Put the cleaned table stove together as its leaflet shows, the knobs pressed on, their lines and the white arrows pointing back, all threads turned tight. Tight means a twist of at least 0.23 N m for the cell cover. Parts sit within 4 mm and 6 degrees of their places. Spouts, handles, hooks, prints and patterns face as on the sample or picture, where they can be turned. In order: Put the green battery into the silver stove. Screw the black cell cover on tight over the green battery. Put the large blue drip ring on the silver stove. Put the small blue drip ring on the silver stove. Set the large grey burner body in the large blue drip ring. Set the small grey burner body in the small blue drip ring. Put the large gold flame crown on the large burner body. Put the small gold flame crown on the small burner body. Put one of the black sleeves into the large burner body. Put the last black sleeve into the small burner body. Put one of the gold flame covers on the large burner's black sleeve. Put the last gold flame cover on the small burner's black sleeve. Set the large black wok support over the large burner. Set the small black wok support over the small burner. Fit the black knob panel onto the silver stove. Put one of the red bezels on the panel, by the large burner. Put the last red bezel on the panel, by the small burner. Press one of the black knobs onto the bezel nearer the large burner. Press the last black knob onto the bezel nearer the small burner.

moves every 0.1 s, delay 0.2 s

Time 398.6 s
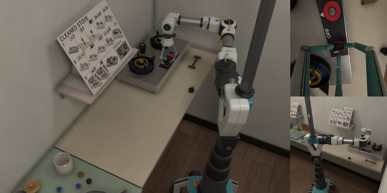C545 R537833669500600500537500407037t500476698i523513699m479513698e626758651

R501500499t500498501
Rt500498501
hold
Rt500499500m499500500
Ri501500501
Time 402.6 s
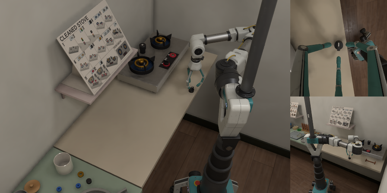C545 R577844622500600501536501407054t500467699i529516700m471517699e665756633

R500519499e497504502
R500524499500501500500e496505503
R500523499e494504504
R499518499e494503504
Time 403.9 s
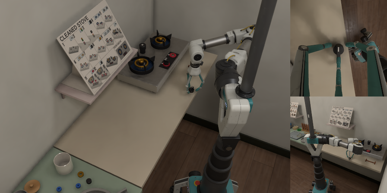C545 R578854622500600500535500406048t500470699i526515700m474515699e662757635

Rt500505500i495497500m504498500
Rt500505500i495497500m504498500
Rt500505500i495497500m504498500
Rt500501500i499499500m501500500
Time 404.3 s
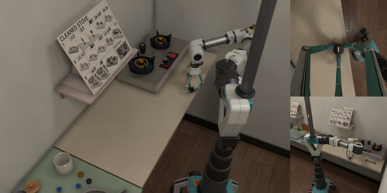C545 R578854622500600500535500406035t500476699i520512700m479512699e662757635

Rt500505498i492495497m508495497
Rt500511496i484491494m515491495
Rt500515495i480489492m519488493
hold
R499495499m520488493
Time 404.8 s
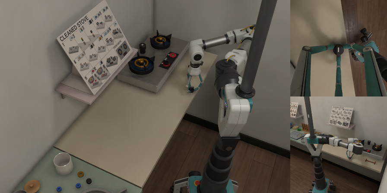C545 R578854622500600500535500406031t500479699i518510699m480512699e662757635

R499487499
R498478503500497500500
R496473509500491500500
R494472516500485500500
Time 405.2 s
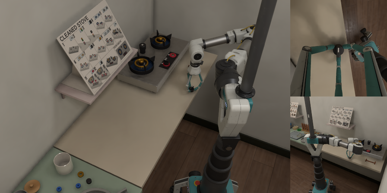C545 R578852622500600500535500406030t500479698i517510699m480512699e663757635

R491475522500481500500e499500501
R489478527500478500500e494502504
R488482530500477500500e491502506
R487484531500476500500e491501507
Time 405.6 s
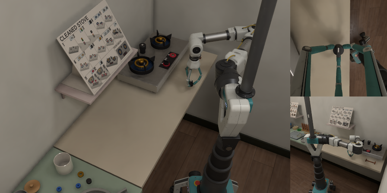C545 R576844628500600500550500413030t500479698i517510699m480512699e663755634

R487486532501476500500e488501508
R488487532501476500500e487500508
R487488533501476500500e487501509
R488488533501476500500e488502508
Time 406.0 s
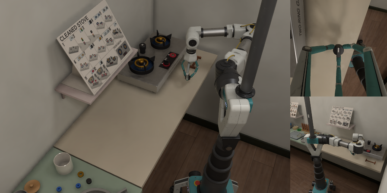C545 R571839638500600500571500430030t500479698i517510699m480512699e660756636

R488488533501476500500
R487488532500476500500
R487488532500476500500
R487488532500476500500
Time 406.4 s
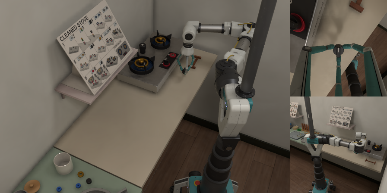C545 R567835650500600500587500451030t500479698i517510699m480512699e656756639

R488488533501476500500
R488488532501475500500e482505510
R488488532501475500500i482491494m520487493
R487488532501476501500
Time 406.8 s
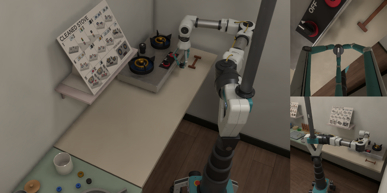C545 R563832661500600500597500477030t500479698i517510699m480512699e651756642

R488488533500476500500
R488488533500476500500
R488488533501476500500
R487489532501476500500
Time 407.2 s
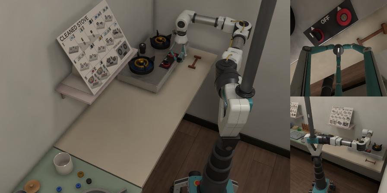C545 R559828672500600500600500504030t500479698i517510699m480512699e646757645

R488489532501476500500
R487492533501476500500e475504509
R487495533501476500500e474507509
R489502529500479500500e475506508
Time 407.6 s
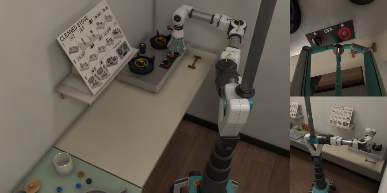C545 R555825683500600500595500531030t500479698i517510699m480512699e638757648

R492509523500483500500
R495512515501489500500
hold
hold
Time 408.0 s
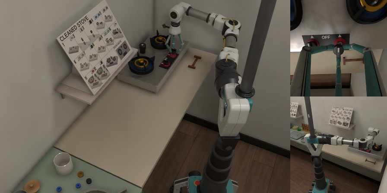C545 R551827692500600500586500551030t500479698i517510699m480512699e631758650

hold
hold
hold
hold
R501498498
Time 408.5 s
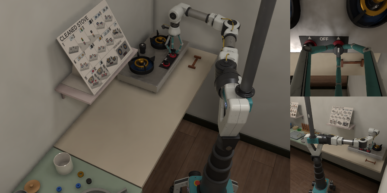C545 R550828694500600501584499554030t500479698i517510699m480512699e630758650

R502498498
hold
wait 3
R499501499499498499500
R498503499499497499500
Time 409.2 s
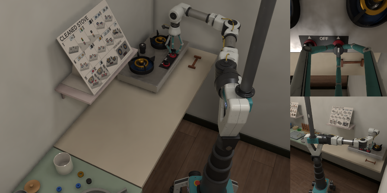C545 R551828693500600501584499554030t500479698i517510699m480512699e630758650

R498505499499497499500t499513496i483490494m520488492
R499506499
R501507498
R501508498
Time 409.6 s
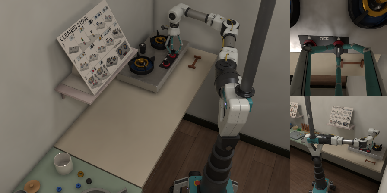C545 R550830694501600500583499556030t500479698i517510699m480512699e629758651

hold
hold
hold
hold
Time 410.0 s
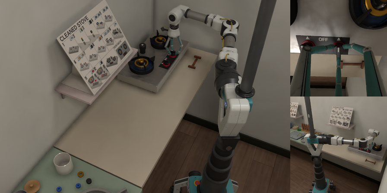C545 R550832694501600500582499557030t500479698i517510699m480512699e629758651

R501500499500501500500t499516495i478488492m524484490
R501502499t499527490i464481483m537477481
R501504498t499532487i459477479m543474477
R500506498500501500500t499532487m543473476
R500507498t499532488i459478479m543472476
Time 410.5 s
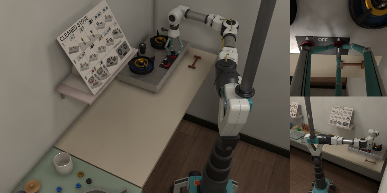C545 R550833694501600500583499556029t500480698i517510699m480512699e629758651

R501508498t499531488
R501511499
R501512498
R501512498t500532487i458476478m542474479
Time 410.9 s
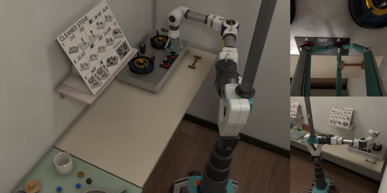C545 R550834694501600500583499555028t500481697i517510699m481513698e629758651

R501511499
R501506499
R501500499
R501497499
